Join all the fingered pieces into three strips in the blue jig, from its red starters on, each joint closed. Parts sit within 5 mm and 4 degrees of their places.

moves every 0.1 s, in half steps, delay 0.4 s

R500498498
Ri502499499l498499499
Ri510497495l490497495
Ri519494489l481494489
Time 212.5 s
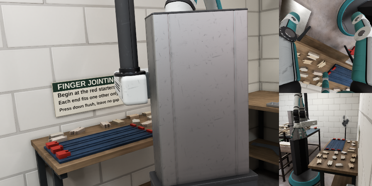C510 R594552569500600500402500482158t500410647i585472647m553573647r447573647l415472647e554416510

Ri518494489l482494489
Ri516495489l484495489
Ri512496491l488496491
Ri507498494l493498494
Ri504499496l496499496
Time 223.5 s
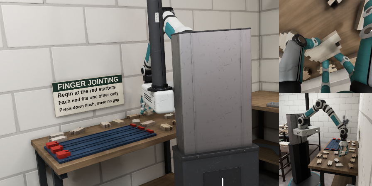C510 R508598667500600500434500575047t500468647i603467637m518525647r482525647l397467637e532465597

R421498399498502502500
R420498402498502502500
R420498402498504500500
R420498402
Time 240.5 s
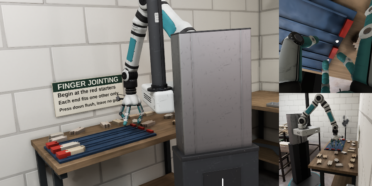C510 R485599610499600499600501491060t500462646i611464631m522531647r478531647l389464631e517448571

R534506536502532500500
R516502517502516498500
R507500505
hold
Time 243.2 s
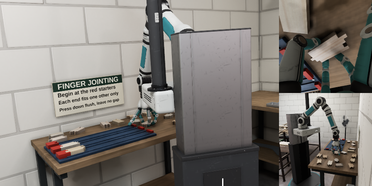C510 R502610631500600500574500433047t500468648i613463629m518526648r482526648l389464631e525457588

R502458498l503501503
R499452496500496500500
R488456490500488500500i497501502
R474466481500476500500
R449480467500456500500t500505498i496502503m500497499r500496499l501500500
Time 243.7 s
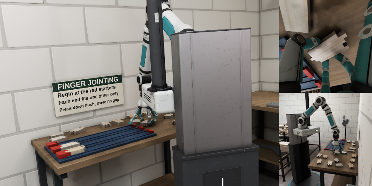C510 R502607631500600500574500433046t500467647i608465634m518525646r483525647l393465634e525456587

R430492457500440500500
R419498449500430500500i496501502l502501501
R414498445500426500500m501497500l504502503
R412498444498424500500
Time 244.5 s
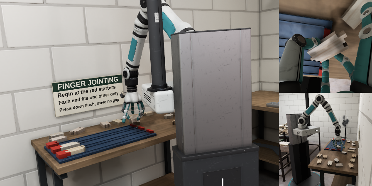C510 R482598619501600500599499487046t500468647i600467639m518525646r482525647l397466637e517450575

R412498444498424502500
R412498444498426502500
R414498443500426500500
R412496444500424502500
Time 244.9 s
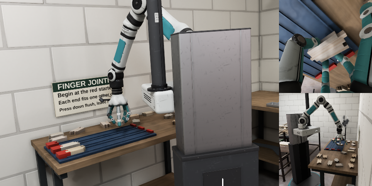C510 R462598607501600500590499544047t500467647i599467639m518525647r482525647l400468639e507452568

R414498445498424502500
R412498446500424500500
R412500444500424500500
R414502443500424502500
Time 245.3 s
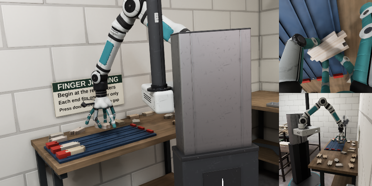C510 R442598595501600500552499585047t500467647i599467639m518525647r482525647l400468639e498456562

R416504447498426502500
R428504453500436500500
R442504462500450500500
R465502476500468502500
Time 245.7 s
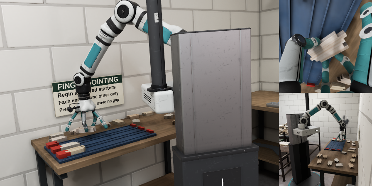C510 R422598583501600501496499600047t500467647i599467639m518525647r482525647l400468639e489463555

R484500489498484502500
R495498497
hold
R502498500500500502500
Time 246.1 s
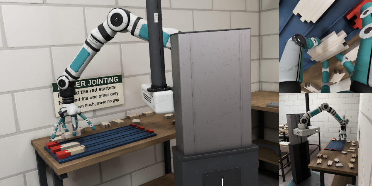C510 R406600573501600501451500587047t500467647i599467639m518525647r482525647l400468639e481472550

hold
hold
hold
hold
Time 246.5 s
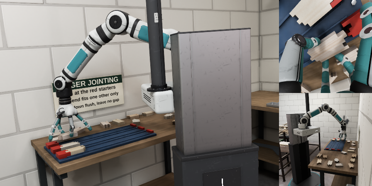C510 R403600572500600500444500583047t500467647i599467639m518525647r482525647l400468639e480473550

R495500493498500498500
R486502489496500499500
R484502489
R490502492
R495506495
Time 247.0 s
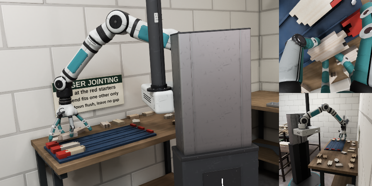C510 R403600572500600500444500583047t500467647i599467639m518525647r482525647l400468639e480473550

R499512496
R502516498
R502518498
R502518500
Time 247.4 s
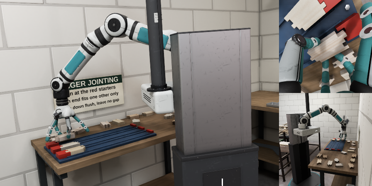C510 R400601570500600498444502583047t500467647i599467639m518525647r482525647l400468639e479476549

R502516500
R500510498
R499504496
R499500496
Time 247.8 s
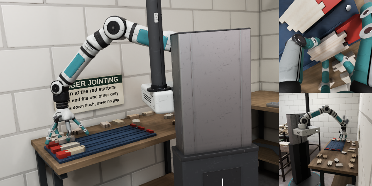C510 R399605569500600498444501583047t500467647i599467639m518525647r482525647l400468639e477479549

hold
hold
R502498498t500504498r500497499l501500500
R502496498t500501500m500499500r500499500l501500500
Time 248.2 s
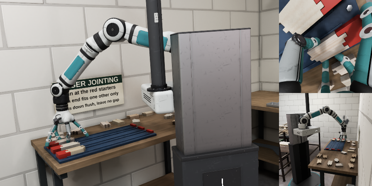C510 R399607569500600498444501583046t500468647i599467639m518525647r482525647l400468639e476481549

Rt500499500m500501500r500501500l499500500
R502494500m501501500l499500500
R504488499t500499500r499501500
R504482499t500499500m501501500
R502472500t500497500m502502500r498502500
R503466504500498500500t500496500i504499497m504505500r496505500l496499497
R503468516500494500500i508498495m503504500r497504500l492497494
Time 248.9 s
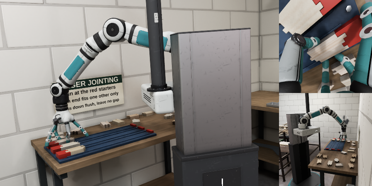C510 R399607569500600498444501583049t500466647i599467639m518526647r482526647l399468639e476481549

R503476534500488500500i508498494l490497492
R504486562500478500500i507498495l492497493
R503494589500470500500i506498495l495498495
R506500603502464500500
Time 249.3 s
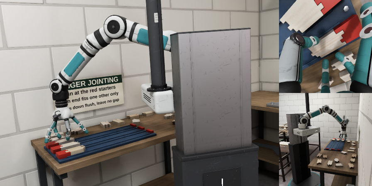C510 R399602569500600498444501583054t500463647i600467639m520528647r480528647l399468639e478477549

R505500609502462502500i504499497l498499498
R505504609502462502500
R504506605502464502500
R505508591502468500500
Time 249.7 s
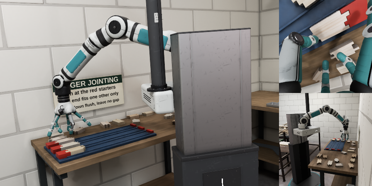C510 R399599582501600498432502573060t500462647i609464632m522530647r478530647l389464631e479479555

R506508572502474500500
R504506544502482502500
R502502522500492502500
R501498506
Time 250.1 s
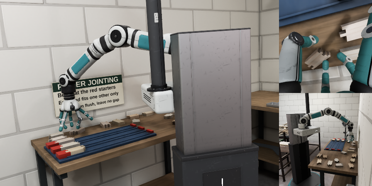C510 R400600606500600499414500551060t500462647i613463629m522530647r478530647l388463629e480488566

hold
hold
R502508500
R502522502
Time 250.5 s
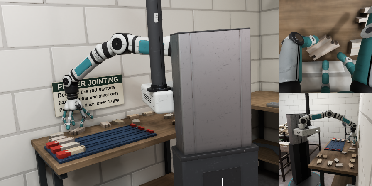C510 R400602618500600500408500538060t500462647i613463629m522530647r478531647l387463629e481496571

R502530502
R500528502t500503500m498498500r501498500
R502522500t500506500m496495500r503495500
R504512497t500509500m495493500r505492500
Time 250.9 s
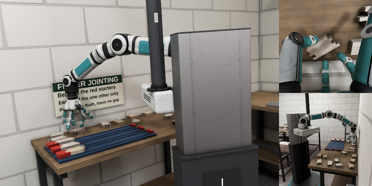C510 R400603618500600500408500538060t500462647i613463629m522530647r478531647l387463629e480497572

R504504497t500506500m497495500r503495500
Rm496495500
Rt500504498i499500501m498497498r502497498l501500501
Rt500506497i496501503l505502504
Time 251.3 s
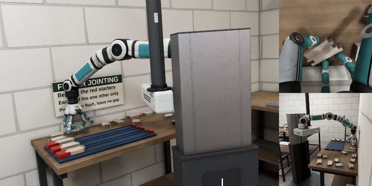C510 R400609619500600500408500538055t500464647i613463629m521529647r479529647l387463629e480502572

R504496497i495502505m499497498l506502505
R502484498t500505498i495502504l506502505
R502470498i494502505r502496499l505501504
R504456497l505501504
R505452495i495501504l505502504
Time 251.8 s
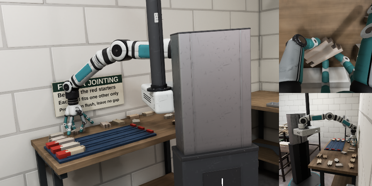C510 R400610619500600500408500538047t500468647i612464630m518526647r481526647l389464630e480503572

R511454482502504500500l505502504
R517464464502510500500
R529478439500518500500
R541492419500524500500i501500499m499496499r501496499
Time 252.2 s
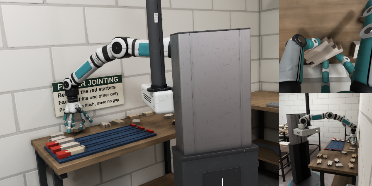C510 R400605618500600500408500538047t500469647i605466636m518526647r482526647l395466636e480498572

R548496403500528500500
R549498397500530500500
R549498397500532500500i499501501
R551500396498530498500
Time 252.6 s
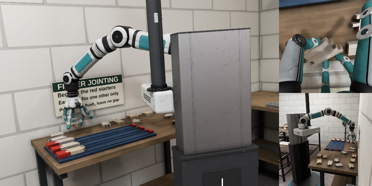C510 R403598611500600501411500545047t500469647i602467638m518526647r482526647l400467639e482485568

R551502398498530498500
R548504401500530500500
R542504412500526500500
R535504430500520500500
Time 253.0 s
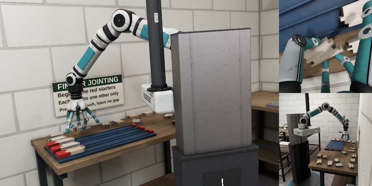C510 R413598590500600501423499564047t500468647i603467637m518526647r481526647l400468640e486469558

R522502457498512500500
R512500477498506500500
hold
Ri500499499r501495499
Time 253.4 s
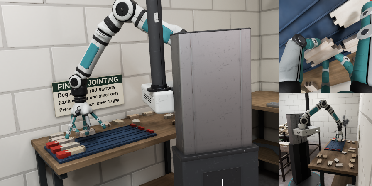C510 R423599569500600501439499579047t500468647i601467639m518526647r481526647l400468640e489460548

hold
hold
R493500493502500498500i499501501m500496499r501495498
R485504487501502496500
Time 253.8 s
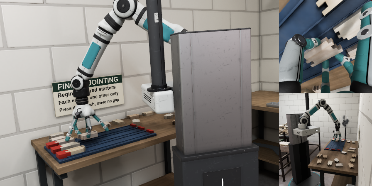C510 R426600562500600501444499583047t500468647i601467639m518526647r481526647l400468640e489458545

R483504487
R488502490
R495506495
R500512498
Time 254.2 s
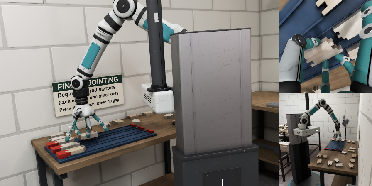C510 R425600562500600501444500583047t500468647i601467638m518525647r481525647l400468640e489459545

R500516500
R502518498
R502518498
R502516498
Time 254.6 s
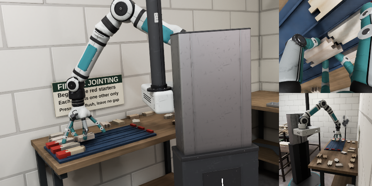C510 R422601560502600501445500583047t500468647i600468639m518525647r481525647l400468640e487461544

R500510498
R498504498
R500500498
hold
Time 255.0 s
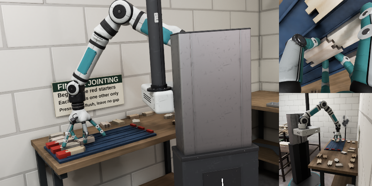C510 R422606560502600501445500583047t500468647i600468640m518525647r481525647l400468640e485464544

hold
Rt500504499m500497499r500497499
R502498500t500501500i500501500m500499500r500499500
R502496500t500499500i500501500m500501500r500501500
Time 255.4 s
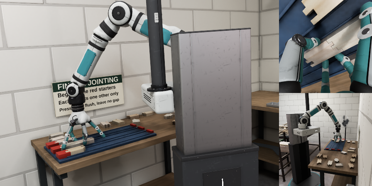C510 R421607559502600501444500583047t500468647i600467639m518525647r481525647l400468640e484465545

Ri501500500m501501500
R502490500t500499500i501500500r499501500
R502482500t500499500i499500500m501501500
R502472500t500497500i499500500m502502500r498502500
R506468501502502500500t500496500i504499497m503504500r497504500l496499497
R520470510500512500500i509497493l492497494
R541476521500524500500i510497492l490497492
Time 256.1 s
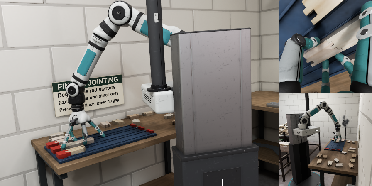C510 R421606559502600501444500583050t500466647i601467639m519526647r481527647l400468640e484465544

R568484538500542500500i508498493l491497493
R593494551500560500500i506498495l494498495
R610498560500570500500
R615498565500572500500l499500499
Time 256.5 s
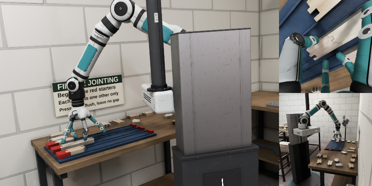C510 R423601560502600501448500585057t500463647i603466637m521529647r478530647l397467637e487460544

R617498567500574500500l499500499
R619498565502576500500
R619498565502576500500l498499498
R617498565502574500500
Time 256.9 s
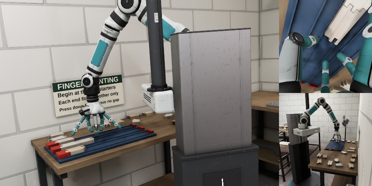C510 R441599571502600500486500599059t500462647i612463629m522530647r478531647l388464630e496453550

R617498565500574500500
R619498565500574500500l499500499
R619498565502574500500
R617498565502574498500
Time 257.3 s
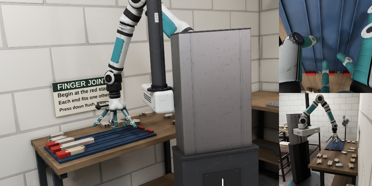C510 R467599585501600499542500591059t500462647i613463629m522530647r478531647l389464631e508447559

R617498565502574498500
R617498565502574498500l498499498
R619500565502574498500
R619502565502574500500
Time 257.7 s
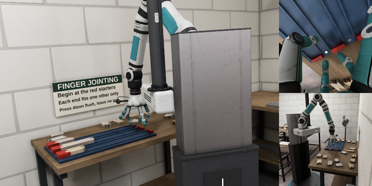C510 R492599600500600499584501554059t500462647i613463629m522530647r478531647l388464630e521444568

R617504565502574500500l500500499
R612508564502572498500
R599510556502562498500
R580510546502550498500
